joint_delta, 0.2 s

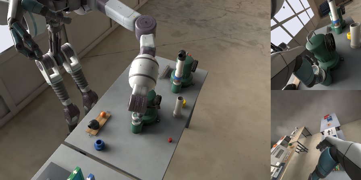R joints 21 121 25 125 -99 70 -25, 620 -371 784, 79 34 -51, 22 -93 -28, 119, tips 21 -14 152, 30 130 154, 6 130 155. L joints 99 6 -107 66 100 -105 -162, 676 -25 140, 0 -1 -100, 74 -67 1, 37, tips 29 -29 153, 34 -84 154, 9 -89 155. Torso joints 514. Base. Camera 1170 -657 1125, -45 55 -70, 77 64 1

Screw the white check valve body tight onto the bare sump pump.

R501498499500500500499500 L501498499505498500497488t500501500i499499500m500500500 B500500500
